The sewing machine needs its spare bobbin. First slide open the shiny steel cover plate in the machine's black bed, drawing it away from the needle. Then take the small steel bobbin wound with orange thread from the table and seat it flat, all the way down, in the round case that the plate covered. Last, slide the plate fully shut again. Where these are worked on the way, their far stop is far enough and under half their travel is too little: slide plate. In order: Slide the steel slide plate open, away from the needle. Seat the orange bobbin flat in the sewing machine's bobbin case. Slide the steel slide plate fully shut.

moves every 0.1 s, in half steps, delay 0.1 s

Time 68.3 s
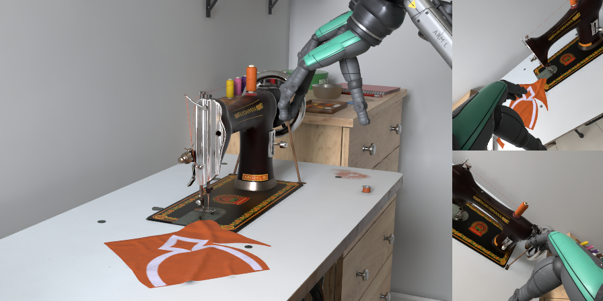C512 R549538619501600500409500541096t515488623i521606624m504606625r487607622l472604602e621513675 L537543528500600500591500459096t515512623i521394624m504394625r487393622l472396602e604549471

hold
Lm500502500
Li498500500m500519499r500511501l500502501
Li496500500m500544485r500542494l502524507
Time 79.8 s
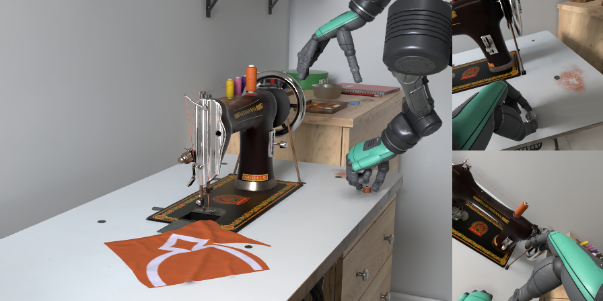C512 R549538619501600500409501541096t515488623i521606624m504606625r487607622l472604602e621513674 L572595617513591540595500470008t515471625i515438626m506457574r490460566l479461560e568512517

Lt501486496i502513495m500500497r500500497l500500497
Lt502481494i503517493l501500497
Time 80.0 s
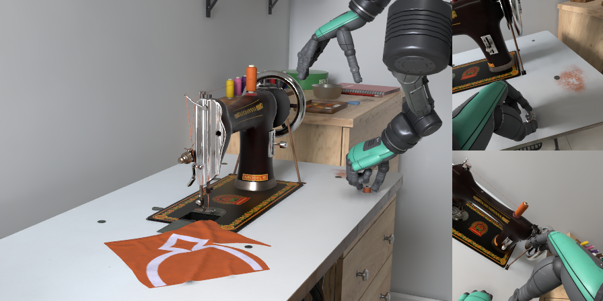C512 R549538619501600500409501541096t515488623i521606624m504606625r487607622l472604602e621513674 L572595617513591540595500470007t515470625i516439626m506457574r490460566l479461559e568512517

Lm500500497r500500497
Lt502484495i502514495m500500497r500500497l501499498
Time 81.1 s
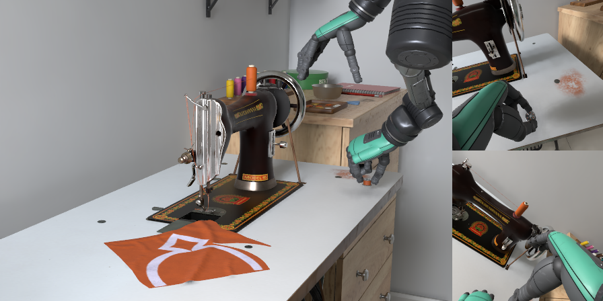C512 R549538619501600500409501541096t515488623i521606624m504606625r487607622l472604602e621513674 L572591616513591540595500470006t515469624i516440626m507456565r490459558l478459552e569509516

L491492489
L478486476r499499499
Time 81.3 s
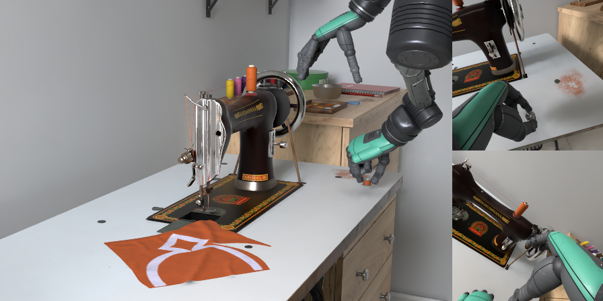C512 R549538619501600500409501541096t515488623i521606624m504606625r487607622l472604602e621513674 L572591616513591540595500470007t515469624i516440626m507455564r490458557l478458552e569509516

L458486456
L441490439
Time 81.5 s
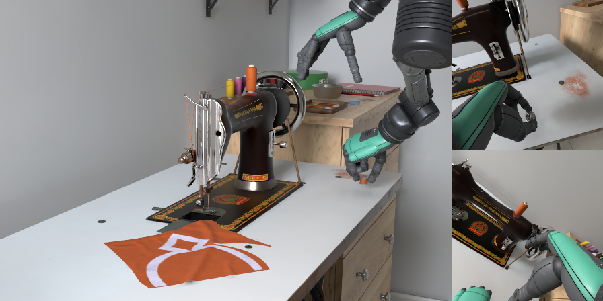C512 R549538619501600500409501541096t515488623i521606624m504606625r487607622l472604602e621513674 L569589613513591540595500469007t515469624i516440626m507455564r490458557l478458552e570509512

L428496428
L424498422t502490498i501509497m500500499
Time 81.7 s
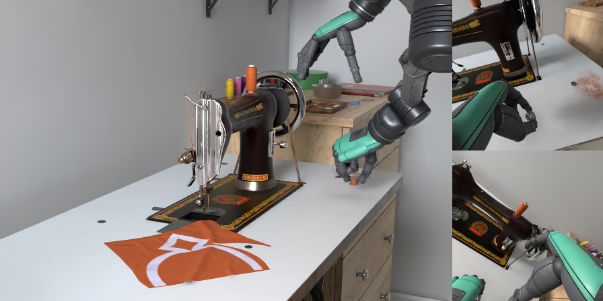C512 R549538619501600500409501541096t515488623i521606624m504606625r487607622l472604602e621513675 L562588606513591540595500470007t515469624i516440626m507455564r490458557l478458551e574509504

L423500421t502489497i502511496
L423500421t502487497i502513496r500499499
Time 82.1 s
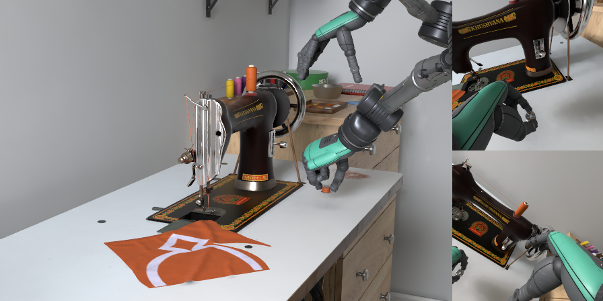C512 R549538619501600500409501541096t515488623i521606624m504606625r487607622l472604602e621513675 L547588592513590541595500470006t516469625i516440625m507455563r490458556l478458551e583514487

L423500421t502482494i503517494
L423500421
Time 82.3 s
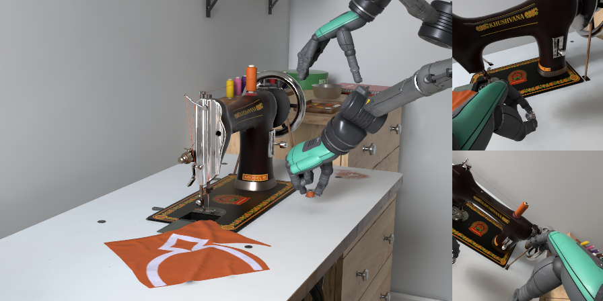C512 R549538619501600500409501541096t515488623i521606624m504606625r487607622l472604602e621513675 L537588582513590541595500470006t516469624i515440626m507455563r490457556l478458551e587515483

L424500422
L423500424
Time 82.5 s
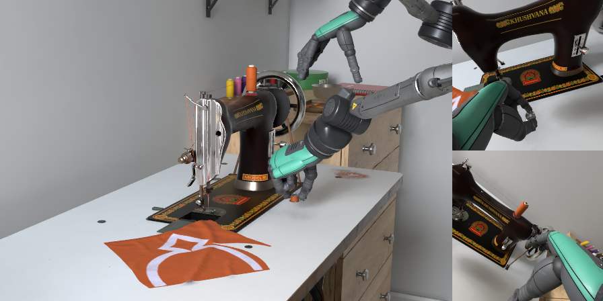C512 R549538619501600500409501541096t515488623i521606624m504606625r487607622l472604602e621513675 L528588574513590541595500470006t516468624i516440626m507455563r490457556l478458551e590517480

L422500423
L419502428
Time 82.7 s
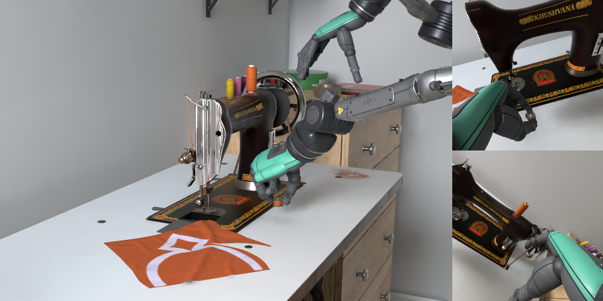C512 R549538619501600500409501541096t515488623i521606624m504606625r487607622l472604602e621513675 L520588566513590541595500470006t516468624i516440626m507455563r490457556l478458551e591518479

L410502455498500499500
L403502488
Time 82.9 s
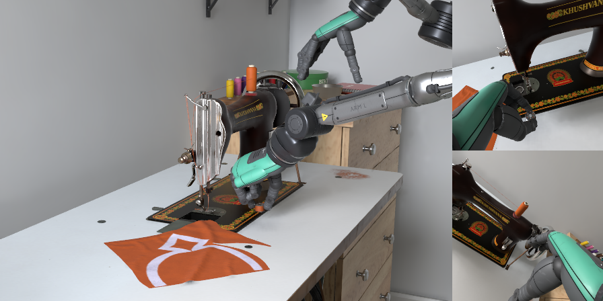C512 R549538619501600500409500541096t515488623i521606624m504606625r487607622l472604602e621513675 L511588559513590541595500470006t516468624i516440626m507455563r490457556l478458551e590519479

L406504515
L419506528
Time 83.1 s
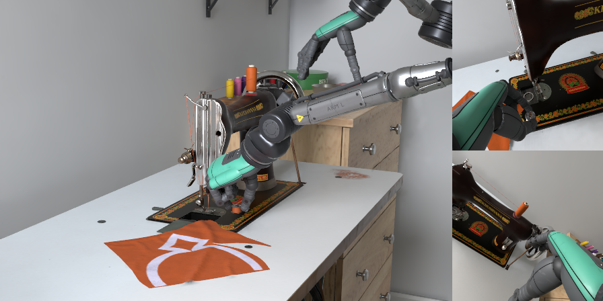C512 R549538619501600500409500541096t515488623i521606624m504606625r487607622l472604602e621513674 L500589559513590540595499470006t516468624i516440626m507455563r490457556l478458551e585517484

L434508531
L451510527
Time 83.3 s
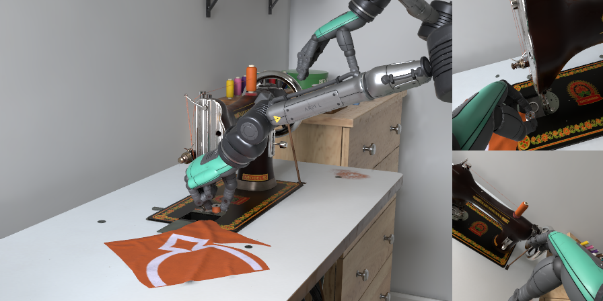C512 R549538619501600500409501541096t515488623i521606624m504606625r487607622l472604602e621513674 L492590562514591540595499470006t516468624i516440626m507455563r490457556l478458551e579518491

L471516522
L487520518
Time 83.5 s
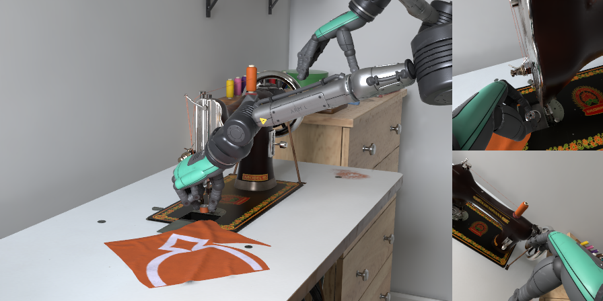C512 R549538619501600500409500541096t515488623i521606624m504606625r487607622l472604602e621513674 L488591564514591540595499470006t516468624i516440626m507455563r490457556l478458551e574520497

L495520515t502488497i502513496m500499499l500500499
L499516510t502493498i501509497
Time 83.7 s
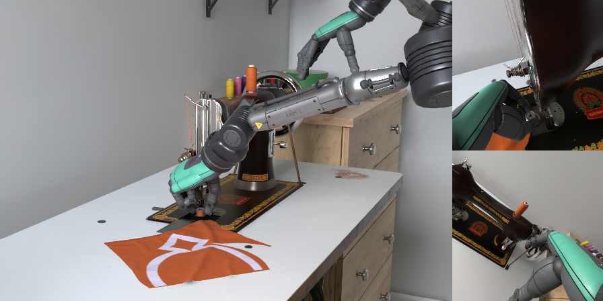C512 R549538619501600500409500541096t515488623i521606624m504606625r487607622l472604602e621513674 L487593567513591540595499470006t516468624i516440626m507455563r490457556l478458551e573521499

L502510504
Lm500501501l501500501
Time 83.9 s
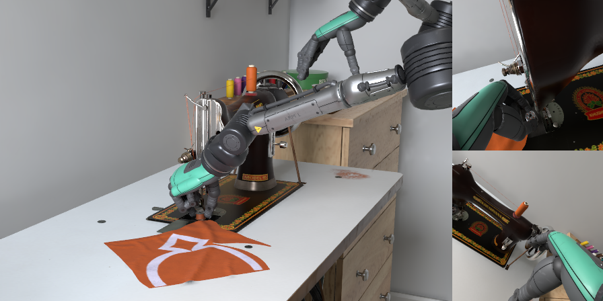C512 R549538619501600500409501541096t515488623i521606624m504606625r487607622l472604602e621513674 L487595568513591540595500470007t516469624i516440626m507454562r490457556l478458551e572522500

Lt501491498i501508498r500500501
hold
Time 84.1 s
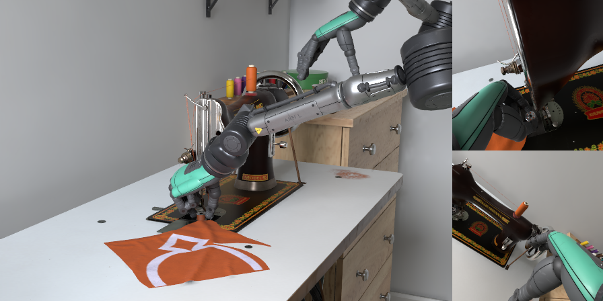C512 R549538619501600500409501541096t515488623i521606624m504606625r487607622l472604602e621513674 L487595568513591540595500470007t516470624i516440625m507455563r490457556l478458551e572522500

hold
L500500497
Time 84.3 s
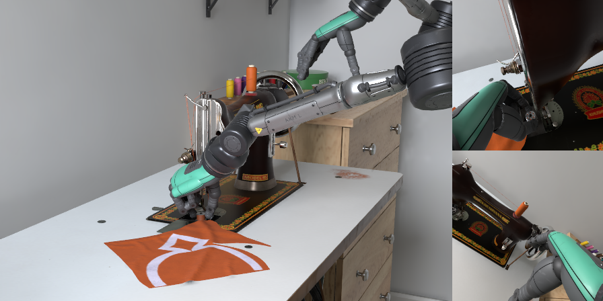C512 R549538619501600500409501541096t515488623i521606624m504606625r487607622l472604602e621513674 L487595568513591540595500470007t516469624i515439626m507456563r490457557l478458552e572522500

L501502496
hold
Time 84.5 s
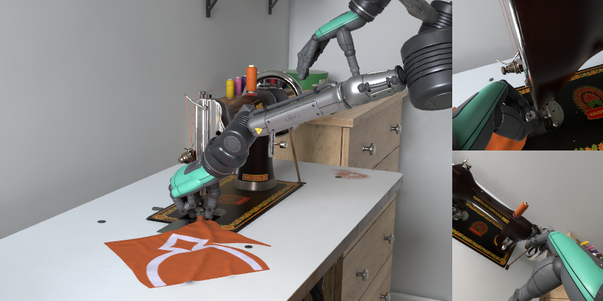C512 R549538619501600500409501541096t515488623i521606624m504606625r487607622l472604602e621513674 L487595567513591540595500470006t516469625i515439626m507456563r490457557l478458552e572522500

L501504498
L500504500
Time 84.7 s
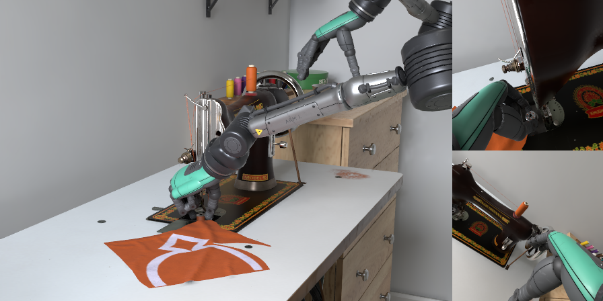C512 R549538619501600500409501541096t515488623i521606624m504606625r487607622l472604602e621513674 L487596567513591540595500470006t516469625i515439626m507456563r490457557l478458552e572522500

L500506500
L502506501
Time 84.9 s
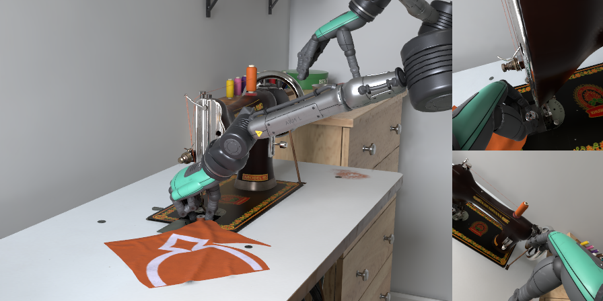C512 R549538619501600500409501541096t515488623i521606624m504606625r487607622l472604602e621513674 L487596567513591540595500470006t516469625i515439626m507456563r490457557l478458552e572523500

L502506501
hold
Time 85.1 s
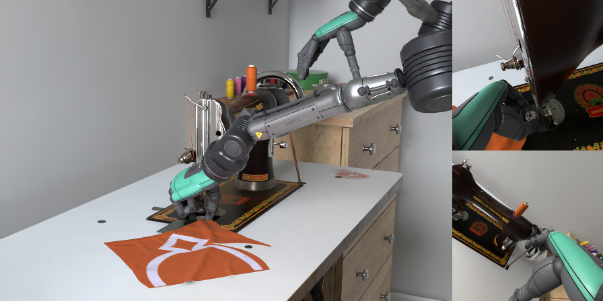C512 R549538619501600500409501541096t515488623i521606624m504606625r487607622l472604602e621513674 L487597567513591540595500470007t516469625i515440626m507456563r490457557l478458552e572523500

Lt500490497i502511496
L501504498t500488497i502513496r500500499
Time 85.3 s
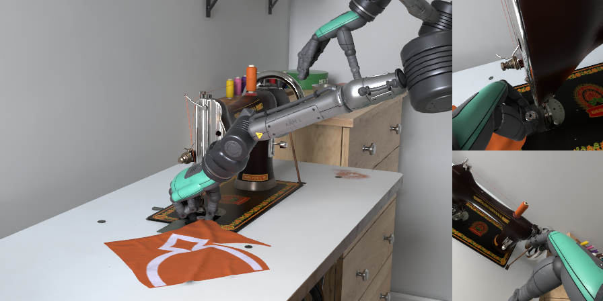C512 R549538619501600500409500541096t515488623i521606624m504606625r487607622l472604602e621513674 L487597567513591541595500470007t516469625i515440626m507456563r490457557l478458552e572523500

Lt500487496i502514495l500500499
Lt500489497i502511497
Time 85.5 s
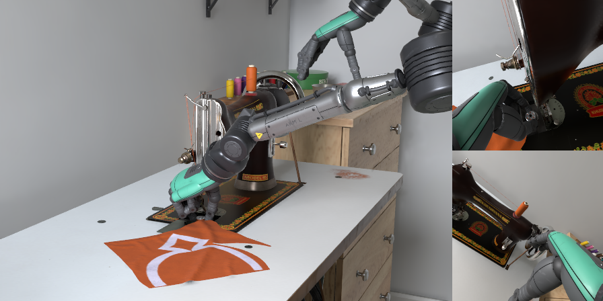C512 R549538619501600500409501541096t515488623i521606624m504606625r487607622l472604602e621513674 L487597567513591541595500470006t516469625i516440626m507456563r490457557l478458552e572523500

L503502500t500496499i500504499l500500501
L500500500t500501500i500499500r500500501l500500501
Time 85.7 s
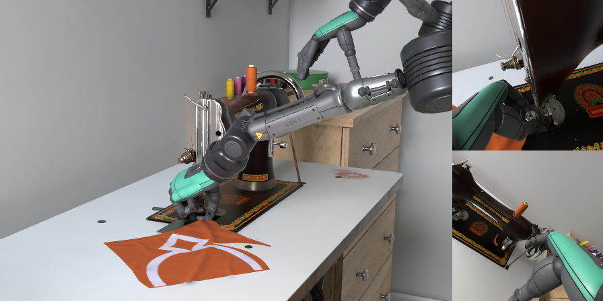C512 R549538619501600500409501541096t515488623i521606624m504606625r487607622l472604602e621513675 L487597567513591541595500470006t516469624i516440626m507456563r490457556l478458551e572523500

L500500500t501502500i500499500
Lt501502500i500498500
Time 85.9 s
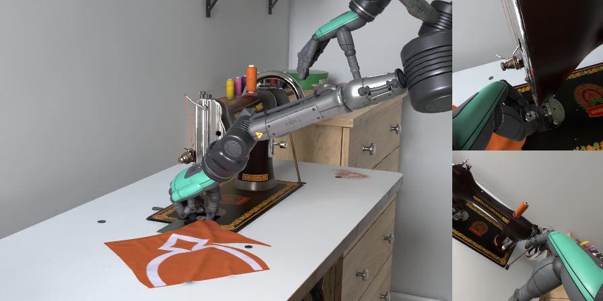C512 R549538619501600500409501541096t515488623i521606624m504606625r487607622l472604602e621513674 L487597567513591540595500470008t516471625i515439626m507456563r490457557l478458552e572523500

L503498500t500502500i499497500
Lt500504500i499495500
